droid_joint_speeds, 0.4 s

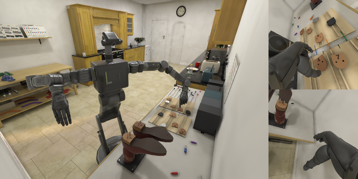R joints 99 108 -82 136 -98 71 -150, 298 -397 327, 0 0 -100, 100 1 0, 96, tips 15 -12 123, 21 106 124, 4 106 125, -13 107 122, -28 104 102. L joints 76 81 -117 54 158 -63 -113, 319 609 74, 0 0 -100, -56 83 0, 50, tips 15 -3 124, 15 -91 125, 6 -44 74, -10 -40 66, -22 -39 59. Torso joints 396. Base. Camera 987 -370 778, -76 47 -44, 53 85 0

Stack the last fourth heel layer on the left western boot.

[0.00, 0.00, 0.00, 0.00, 0.00, 0.00, 0.00, 0.00, 0.000, 0.000, 0.000, 0.000, 0.000, 0.000, 0.000, 0.000, 0.000, 0.000, 0.000, 0.000, 0.000, 0.000, 0.000, -0.63, -0.26, 0.38, -0.41, 0.24, -0.06, -0.23, 0.49, 0.000, 0.000, 0.000, 0.000, 0.000, 0.000, 0.000, 0.000, 0.000, 0.000, 0.000, 0.000, 0.000, 0.000, 0.000, 0.001, 0.000, 0.000, 0.000]
